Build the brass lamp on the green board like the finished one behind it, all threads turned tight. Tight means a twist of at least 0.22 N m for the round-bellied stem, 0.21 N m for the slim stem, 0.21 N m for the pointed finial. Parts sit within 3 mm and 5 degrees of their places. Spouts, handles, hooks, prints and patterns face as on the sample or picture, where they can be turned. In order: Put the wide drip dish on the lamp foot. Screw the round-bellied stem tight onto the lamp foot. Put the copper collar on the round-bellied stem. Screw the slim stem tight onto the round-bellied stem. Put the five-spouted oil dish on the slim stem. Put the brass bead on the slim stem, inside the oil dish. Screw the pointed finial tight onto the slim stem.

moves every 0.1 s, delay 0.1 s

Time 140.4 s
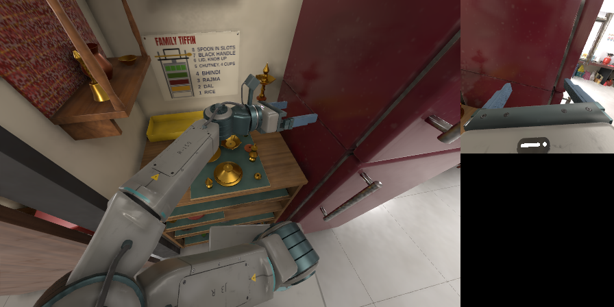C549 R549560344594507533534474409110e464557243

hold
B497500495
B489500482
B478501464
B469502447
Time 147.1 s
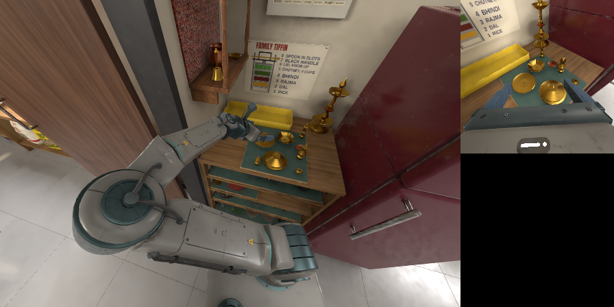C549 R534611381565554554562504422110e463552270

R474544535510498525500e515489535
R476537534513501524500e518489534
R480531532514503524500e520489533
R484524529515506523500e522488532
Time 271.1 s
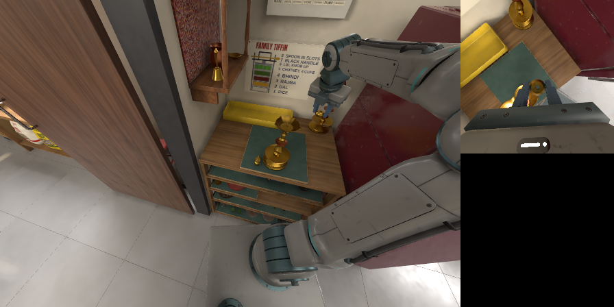C549 R587586380526594521563500423032e576525280

R459495500501518497500
R460509497502517497500
R464519496502516497500
R472523496502513498500
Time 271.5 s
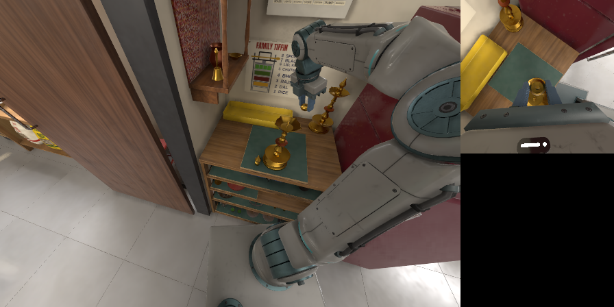C549 R571582380535592514540499408032e563521285

R480522497502509498500
R490517498501505499500
R496510499500502500500
R499504499
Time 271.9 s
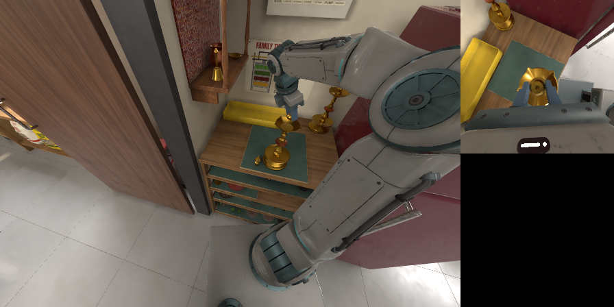C549 R562592379540591511526500403032e559521288

hold
hold
hold
R501500500
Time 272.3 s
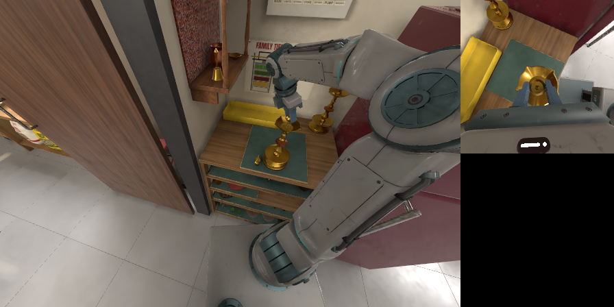C549 R561593378540591510525500403032e559521289

R500501500
R500502500
R500503500
R500503500
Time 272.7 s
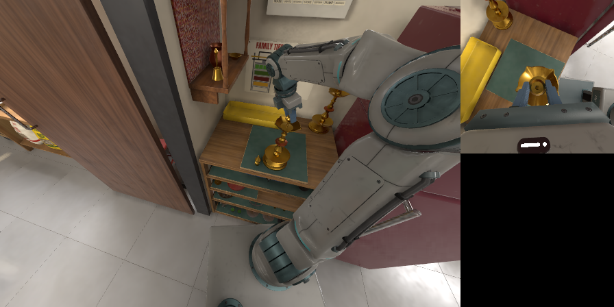C549 R561593378540591510525500403032e559521289

R499504500
R499505500
R500505500
R500506500
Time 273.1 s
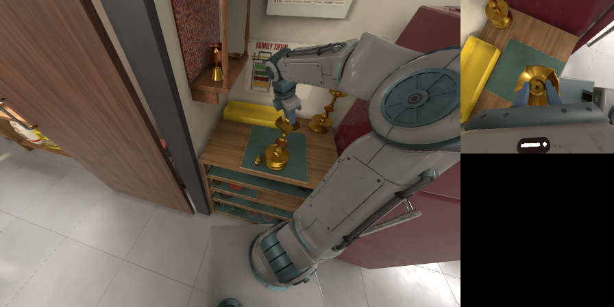C549 R561595378540591510525500403032e559521289

R500507500
R500508500
R500507500
R500507500
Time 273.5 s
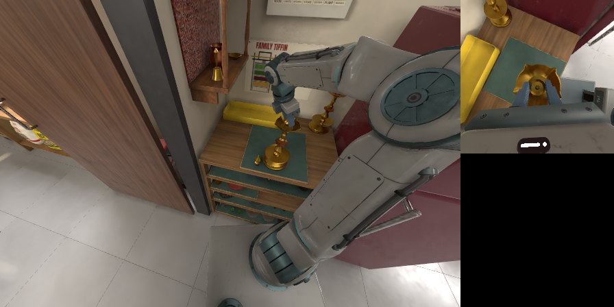C549 R561599378540591510525500403032e560522290

R500507500
R500506500
R500503500
R500501500
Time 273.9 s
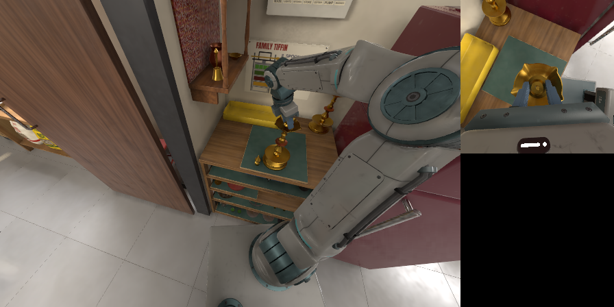C549 R561601379540591510525500403032e561522291

hold
hold
R500500500500500500510
R500500500500500500508
hold
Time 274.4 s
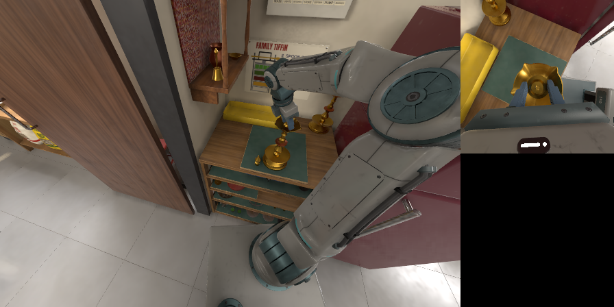C549 R561602379540591510525500403042e561522291

hold
R500499499e503501500
R499496499
R497492499
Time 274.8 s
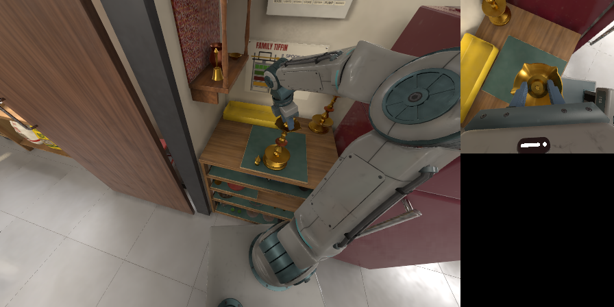C549 R561601378540591510525500403040e562522291

R490488497501500499500
R482487495501499498500
R474495493501498497500
R468506491501497497503
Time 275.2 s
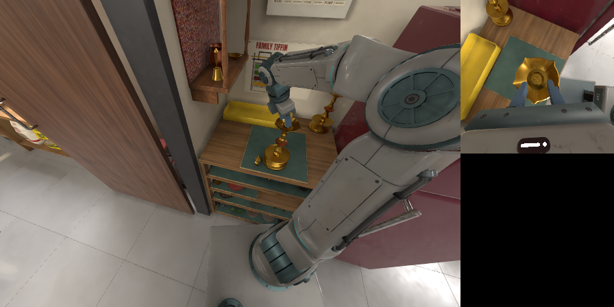C549 R556597377542590512526500404040e558521289

R464520490502496496500
R463532489502496495503
R466540490501496495500
R469544492501496496500e505510533
